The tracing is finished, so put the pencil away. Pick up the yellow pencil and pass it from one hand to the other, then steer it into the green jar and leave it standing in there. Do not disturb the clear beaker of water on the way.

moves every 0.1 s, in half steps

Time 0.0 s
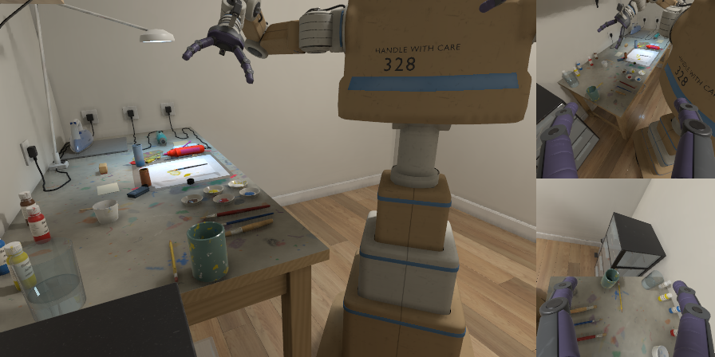C521 R471505445490555417409461485126t500426646i500574647e493488553 L586484395426548548556504583126t500575646i500426647e693444388

R503496503 L503498503
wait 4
R503498500
hold
hold
hold
R502498501t500501500i500499500 Lt500499500i500501500
R500504500t500512500i500488500 L502502504503498500500t500488500i500512500
R498514499503500500500 L499510507507496501500i500512500e506516490
R494530495507500498500t500511499i500489499 L497522513511492502500t500489500i500511500e510530482
R488544490510500498500t500507499i500490499 L494534516517488502500t500493500i500511500e511540478
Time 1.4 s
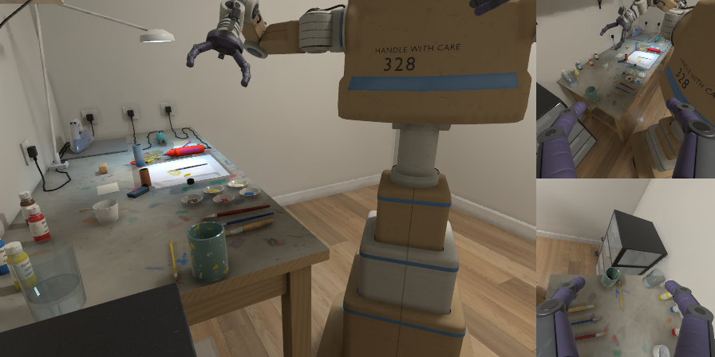C521 R470508445491556417409462484109t500437646i500563647e492488552 L585485396425546548554501584110t500564646i500437647e694447386

R482562484513500498500t500506500i500489500 L489548522524484502500t500494500i500511500e511554469
R477574480515500497500t500505500i500488500 L483556525529482504500t500495500i500511500e506564463
R474578475517500499500t500506500i500488499 L478560526531480503500t500494500i500511500
R472582471518500497500t500507500i500488494 L473562522534478503500t500493500i500511500
R472578468518500497500t500508500i500488489 L470560519531480503500t500492500i500511500
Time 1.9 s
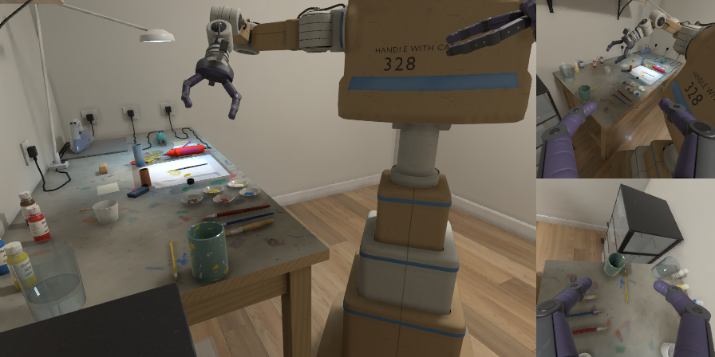C521 R463529438493567426408467478080t500447646i500544645e482486543 L579501402416531545539478589082t500553646i500454647e693461377

R469578465518500497500t500508500i500487486 L467562519533480505500t500492500i500504500
R469574463515500497500t500508496i500489489 L467560517533480505500t500492500i500505500e466582466
R470574461517500499500t500508493i500489494 L466560515534478503500t500492500e462588470
R470574461518500497500t500508490i500490498 L463558513533478502500t500504500i500502500
R469576460518500497500t500512488i500489500 L460560513533478502500t500496499i500512498
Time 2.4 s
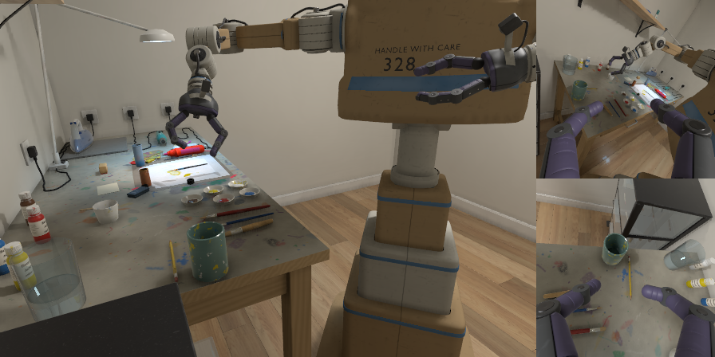C521 R454551428497579439407475473048t500461639i500526631e468486525 L569517405408517535523452584064t500542647i500461647e683482369

R470572458515500497500t500511491i500495500 L458556512531478503500i500501500
R470574458517500499500t500509495i500495500 L458558512533478505500t500492499i500509499
R471574460518500497500t500506498 L460556510533478505500t500498500i500495500
R471578460518500497500t500505499 L460558510534478503500
R475578462515500497500t500505500 L460556510533478505500
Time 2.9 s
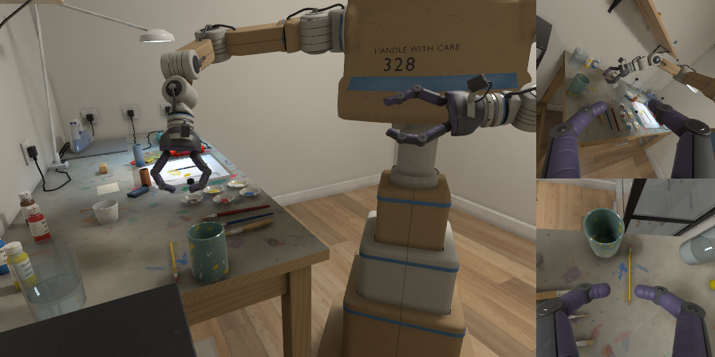C521 R446573418500588452407483468027t500474630i500518631e461492501 L557533407402506520510428569057t500539646i500465646e671506369

R478578465515500497500t500504499i500498499e497528402 L458556512531478503500e448590529
R479578469517500499500t500506498i500493497 L460556513531480503500e450584536
R479576472514500499500t500501499i500499499 L461554514531480503500e455582543
R486566480511500499500t500503499i500495498 L470546511527482502500e463568542
R492554485508502499500t500501502i500504502 L475538510521484503500e464548535
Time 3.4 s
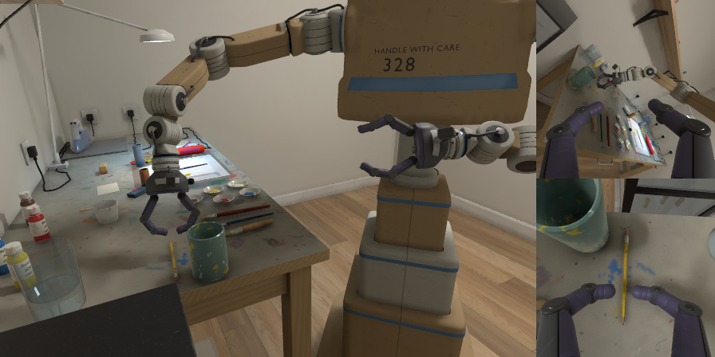C521 R440595410504593465407491465018t500480629i500514629e462500477 L546548410400500504501412547060t500539646i500463646e659528379

R495534490504502501500t500502501 L485524508514490502500
R500522494 L491514508509494502500
L497504503503496500500
R503498500i500501500
hold
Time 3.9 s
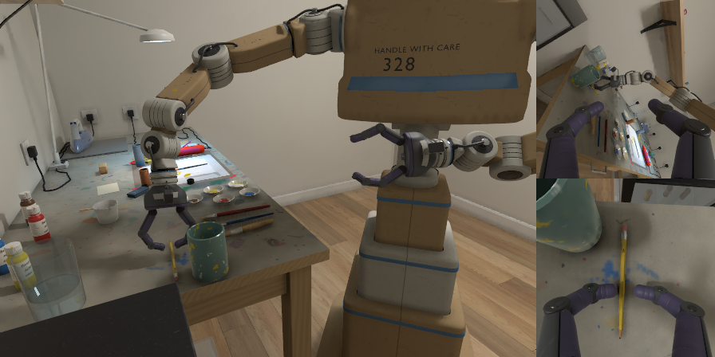C521 R439601409503594467406491466019t500482630i500518631e465504471 L543551411400500498500408540060t500539646i500462646e656533383

hold
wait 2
R503494503
R505492504 L505496504
hold
L504496501
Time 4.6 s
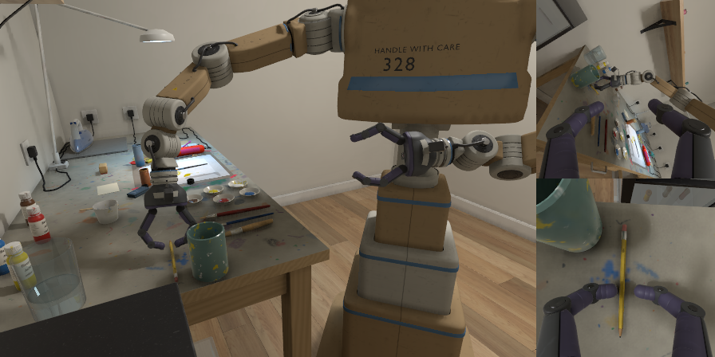C521 R439600409503594467406491466020t500482630i500518631e464504472 L543551411400500498499408540060t500539646i500462646e656533383

hold
hold
hold
R504500501
R506504500
R506506500
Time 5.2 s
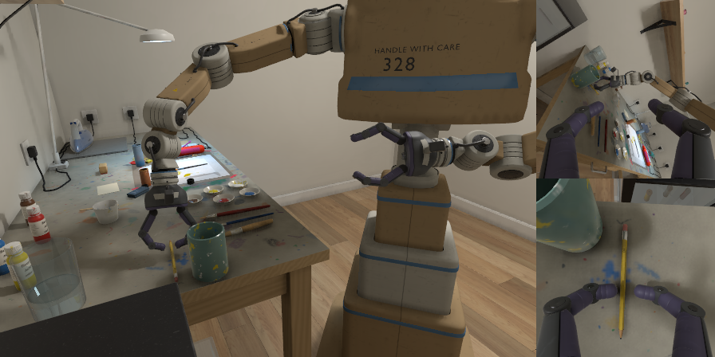C521 R439601409503594467406491466020t500482630i500518631e465504471 L543551411400500498499408540060t500539646i500462646e656533382

R506506500
R506506500
R504506501
R504508501
R504508501
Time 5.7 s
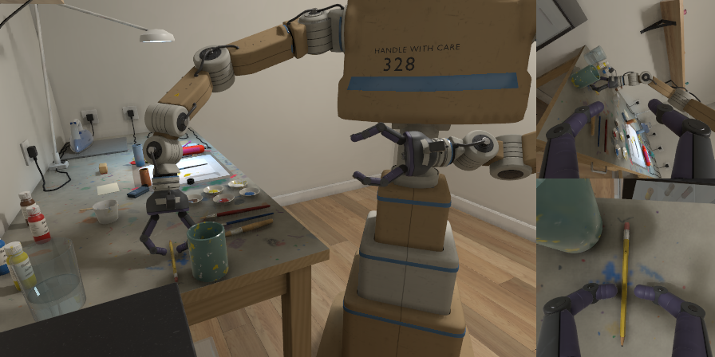C521 R440603408503594467406491466020t500482630i500518631e466506470 L543551411400500498499408540060t500539646i500462646e656533382

R504508501
R502508501
R502506501
R503506503
R503508503
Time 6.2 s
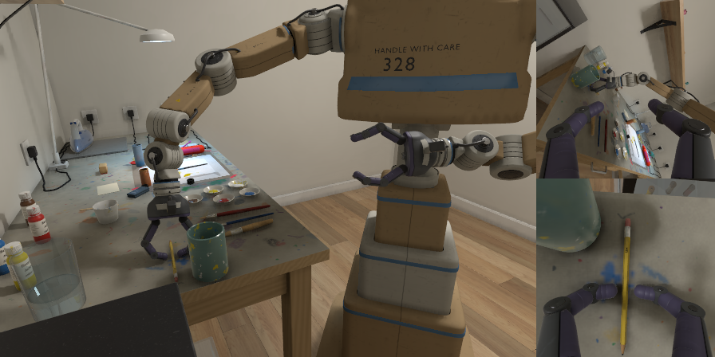C521 R440607408503594467406491466020t500482630i500518631e467508468 L543551411400500498499408540060t500539646i500462646e656533382

R503508503
R503494503
Rt500499503
hold
Rt500499501
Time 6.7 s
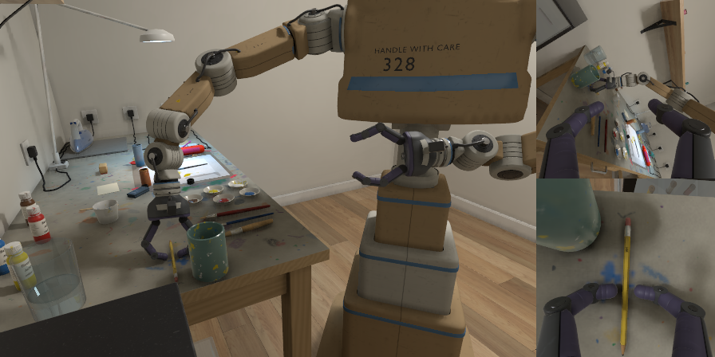C521 R440607408503594467406491466019t500482630i500518631e467508468 L543551411400500498499408540060t500539646i500462646e656533382

hold
Rt500499500
Rt500505500i500495500
hold
Ri500495500
R502496501t500503500i500495500
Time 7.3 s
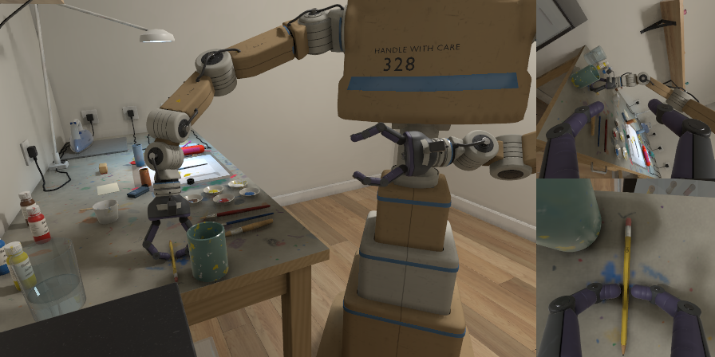C521 R440607408503594467406491466011t500486630i500514631e467508468 L543551411400500498499408540060t500539646i500462646e656533382

Rt500503500i500495500
Rt500503500i500495500
Rt500503500i500495500
Rt500504500i500495500
Rt500501500i500498500
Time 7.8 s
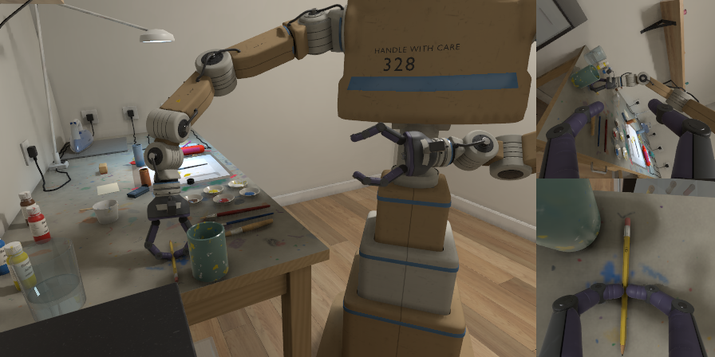C521 R440607408503594467406491466002t500490631i500508631e467508468 L543551411400500498499408540060t500539646i500462646e656533382

Rt500502498i500495497
Rt500504496i500491493
Rt500507494i500487491
Rt500507495i500488492
Rt500508495i500487492
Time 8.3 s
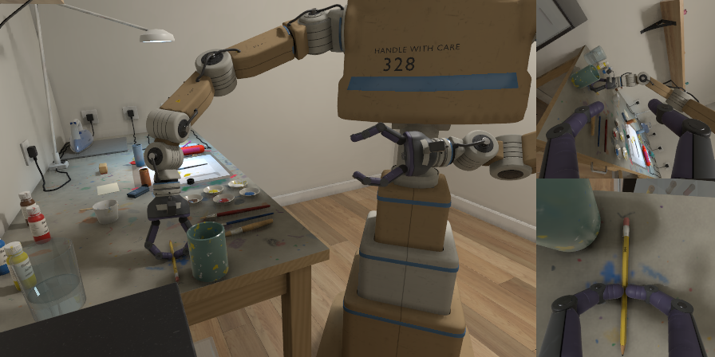C521 R440607408503594467406491466001t500489630i500508631e467508468 L543551411400500498499408540060t500539646i500462646e656533382

hold
hold
R503490503 L502498501t500488500i500511500
R503482503 L499498502
R502466501500498500500 L494498500t500488500i500512500
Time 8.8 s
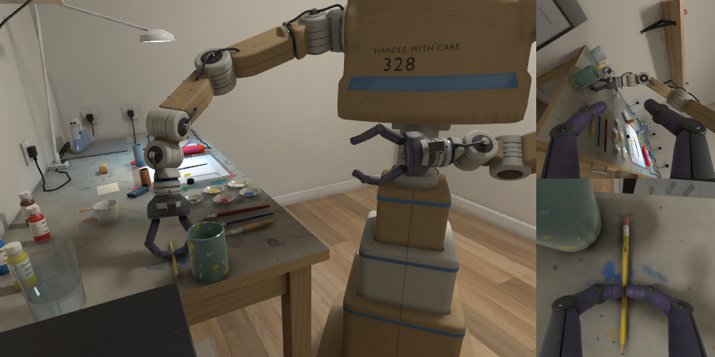C521 R440606408503594467406491466001t500489630i500508631e466508469 L543551411400500498500408540045t500530646i500469646e656533383

R502446501498496499500 L492498501t500499500i500503500
R506424502498494496500 L486496501t500493498i500509498
R509404502497494495500 L483496501t500495500i500504500
R517398504495492493500 L483498501t500496501
R528394508495490493500 L483498501t500499500i500503500
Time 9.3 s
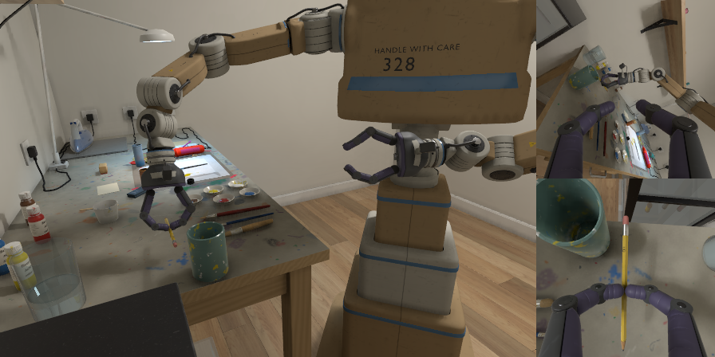C521 R441586408508593464408493461001t500490630i500507631e462497477 L538551410400500498500408540028t500522646i500478646e652533383

R543396511495488493500 L482498503t500489496i500518494
R558404513494488492500e490460542 L482498503t500496499i500504499
R573416516495488490500 L482498500t500491498i500510497
R586430519495488490500 L482498500t500506503i500491504
R597448523495488490500 L482500500t500506502
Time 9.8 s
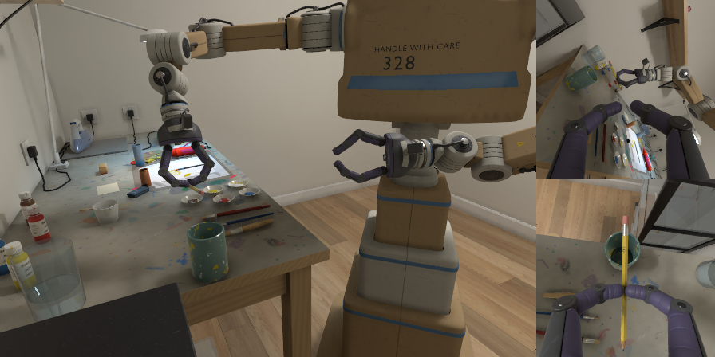C521 R457563412517590460412495453001t500490630i500507631e460488491 L533552410400500498500408540011t500515644i500487644e647533385

R604460524495488490500 L483496501
R610474526495488490500 L483496501
R613484526494488492500 L482498500
R611492524495488490500 L480498501
R608498525495488490500 L483498501
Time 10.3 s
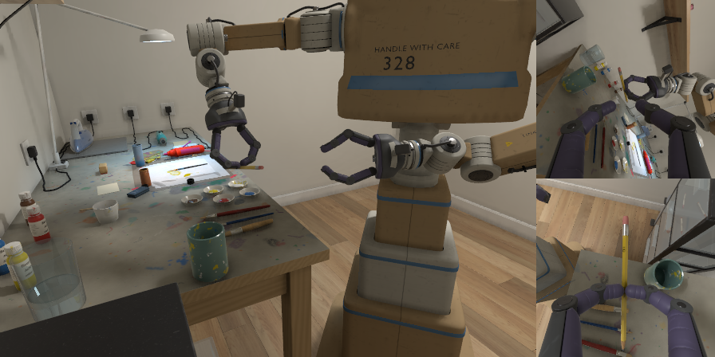C521 R484557418526587458417498444001t500490630i500507631e460488501 L527552410400500498500408540026t500522646i500479647e643533386

R595500521497490492500 L486498501
R579500518495492493500 L489498501
R556500511497494495500 L494496500
R535500509498496496500 L497496500
R517498504
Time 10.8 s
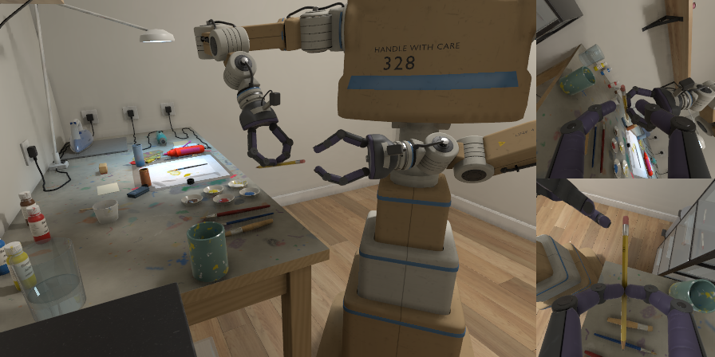C521 R501558421532584457420500439001t500490630i500507631e461489502 L524552410400500498500408540026t500522646i500479647e640533387

hold
R504496501 L503498503
R504496501500498500500
hold
hold
R502498501
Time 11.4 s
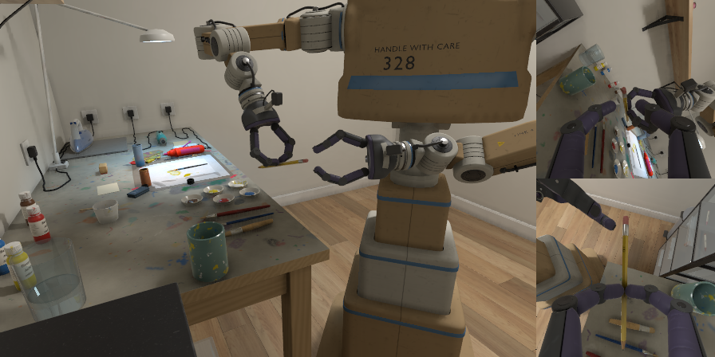C521 R503558422534584458421500438001t500490630i500507631e461489502 L524552410400500498499408540026t500522646i500479647e640533388

hold
L499496502502500501500t500498499i500503499
L490498502502498501500t500493498i500510497
L479500503502496501500t500498500i500504499
L468500504502496501500t500494498i500510497
L465498504502498501500t500500501i500501500
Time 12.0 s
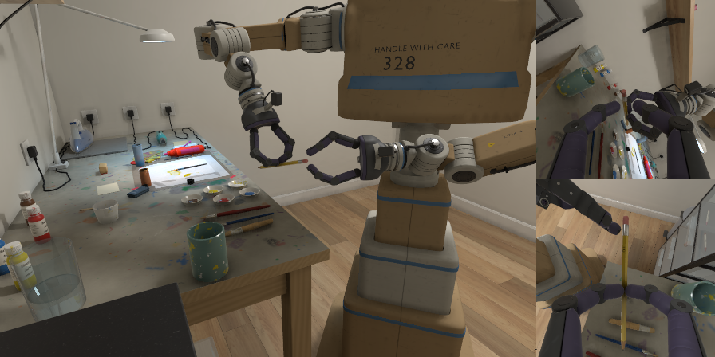C521 R503558422534584458421500438001t500490630i500507631e461489502 L520552410400499497500408539016t500518645i500485645e636534391

L472496502502498501500t500494498i500508497
L483496501t500501501i500499501
L494498500t500502501i500494502
hold
Li500495502
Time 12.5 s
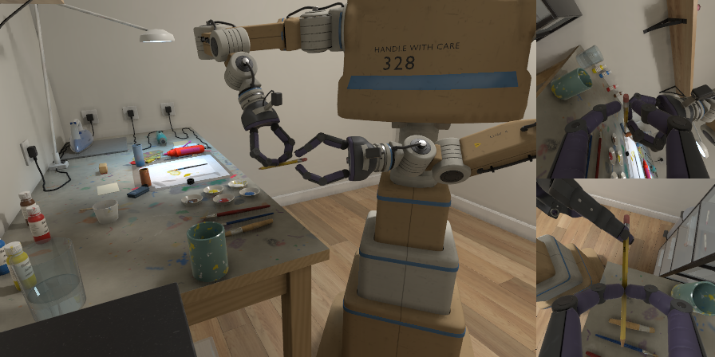C521 R503558422534584458421500438001t500490630i500507631e461489502 L514552411400498496500408538015t500517646i500485646e632534393

Lt500496501i500503501
hold
Lt500495500i500505500
Lt500494500i500505500
Lt500494500i500505500
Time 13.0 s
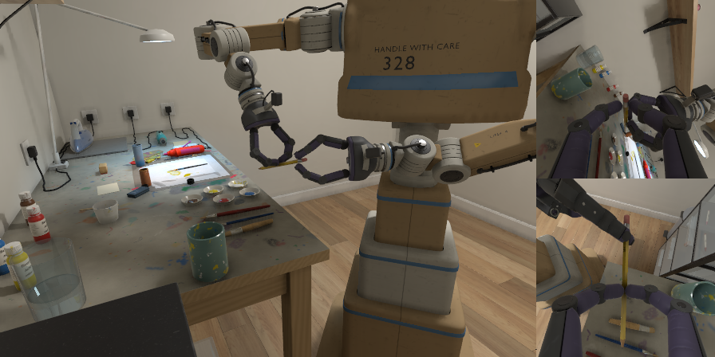C521 R503558422534584458421500438001t500490630i500507631e461489502 L514552411400498496500408538007t500512646i500488647e632534393

Lt500495500i500505500
Lt500497498i500506498
Lt500492495i500514493
Lt500486492i500522488
Lt500485492i500522488
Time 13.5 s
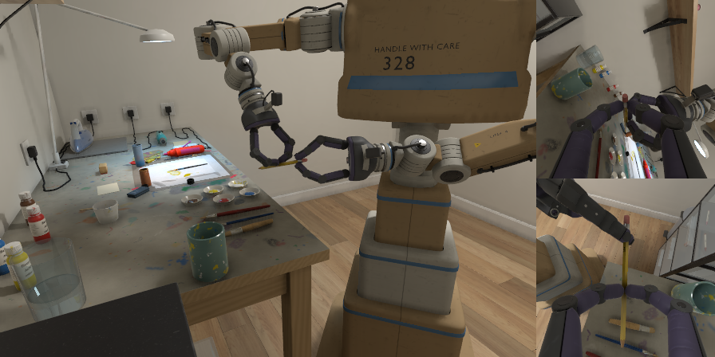C521 R503558422534584458421500438001t500490630i500507631e461489502 L514552411400498496500408539002t500509646i500491646e632534393

Lt500485493
hold
hold
Rt500504498i500494497
Rt500499500i500499500
Rt500498500i500502500
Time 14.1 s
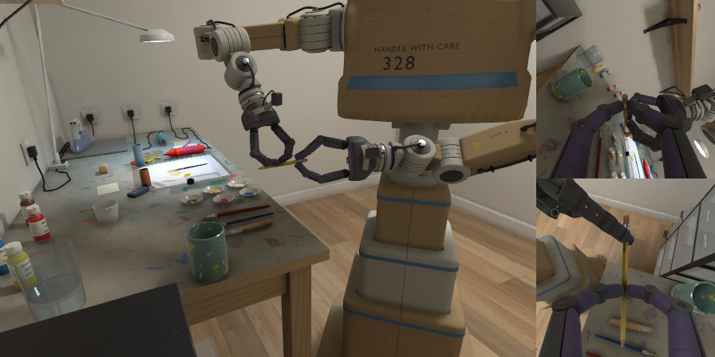C521 R503558422534584458421500438001t500489630i500507631e461489502 L514552411400498496500408539001t500509646i500491646e632534393

Rt500495500i500505500
Rt500494500i500508500
Rt500496500
Rt500499500
hold
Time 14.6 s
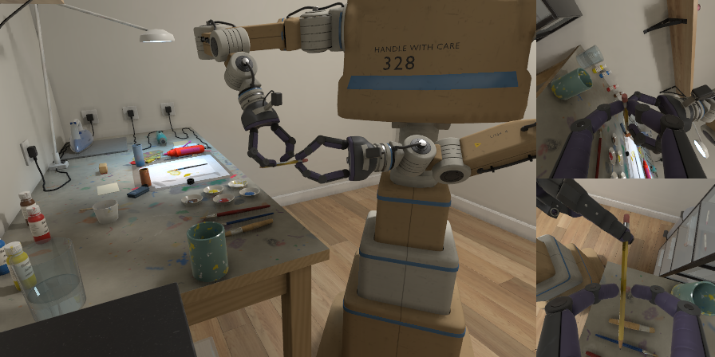C521 R503558422534584458421500438014t500484630i500514631e461489502 L514552411400498495500408538001t500509646i500491646e632534393

R500492503t500498500i500504500
R498486506t500497500
R491476511500502500500
R481462516498504499500
R467446519497506500500 L504492501498502499500
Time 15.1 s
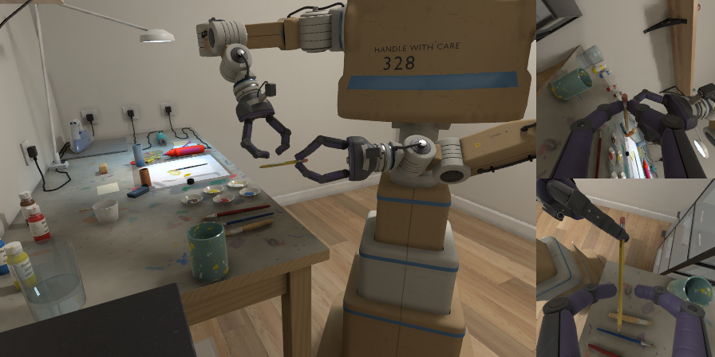C521 R499552424533583456420500440020t500481630i500518631e461487506 L514552411400499496500408539001t500509646i500491646e632534393

R457436519497508500500 L507486501494502498500
R448434511497510497500 L510476498485504495500
R440440499497510497500 L510468498478508495500
R432450487496512499500t500497500i500503500 L510458495471510494500
R430468474496512499500 L510450495468512491500
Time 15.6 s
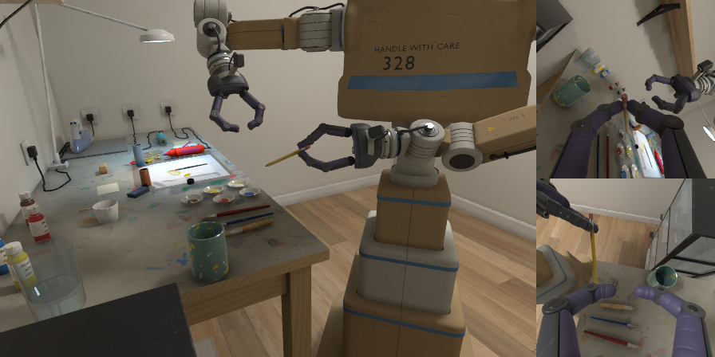C521 R483537424530581450415499448023t500480630i500519631e463485513 L516545410400503501498416555001t500509646i500491646e634527386

R432488462496512499500t500490500i500510500 L508444494465512488500
R437508454496514499500t500487501i500513501 L507442495464512490500e494414455
R445530450496514499500t500491500i500509500 L505442497464514490500
R454548452496514499500t500492506i500512510 L504446495464514490500
R460560455494514500500t500494506i500512512e493508468 L503440497464512490500e495448485
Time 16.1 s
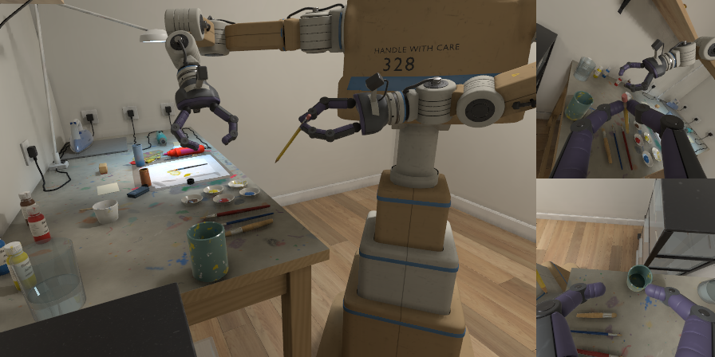C521 R468543412527579445410501457048t500467632i500532634e461487505 L517532408401514509498437577001t500509646i500491646e633505375

R470570461494514500500t500484514i500514512 L503444497465512488500e493410486
R479576466494514500500t500492510i500509507 L505444497465512488500e487388491
R484584473496514499500t500485507i500515504 L503442497464514490500e489392498
R490578481494512500500t500496502i500504502 L501450498468512491500
R496568486494510500500t500488500i500512500 L504454498472510492500
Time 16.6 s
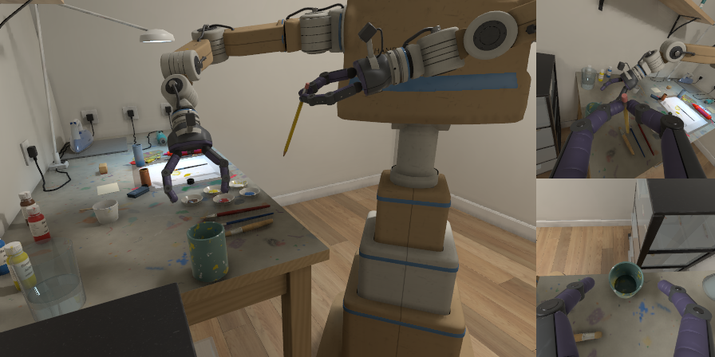C521 R461565403521576439405500468086t500450646i500552647e460491498 L517517407405527513504467594001t500509646i500491646e632482373

R501550490t500490500 L506464500480506493500
R502534494499504502500 L504476498485504495500
R504518498i500503500 L503486500
L502492501498502499500
L503496503
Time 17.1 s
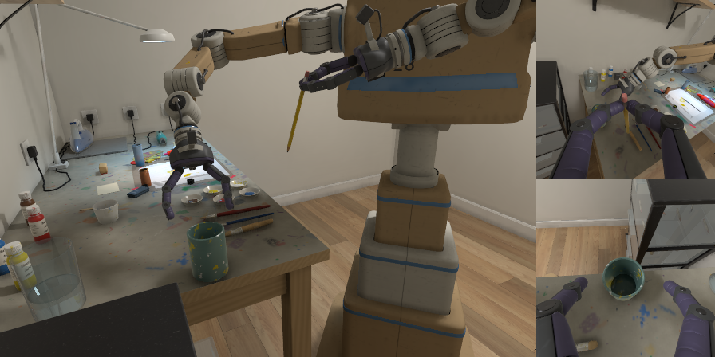C521 R461572402519576438405500470104t500440646i500560647e460494495 L517513407406531514506475597001t500509646i500491646e632473374

hold
L504498501
hold
R503498500t500502500i500499500
R504508498i500498500
R507520495
R510538488
